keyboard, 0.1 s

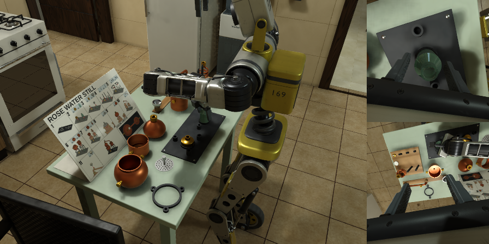R 76 440 1295, 7 100 -3, -40 0 -92, 70. L 99 895 1196, 21 97 14, 56 0 -83, 66. Base. Camera 945, 0 62 78, 100 0 0

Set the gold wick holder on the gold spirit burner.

R> d2 f19 w15 k1 l1 x28 L> a1 r11
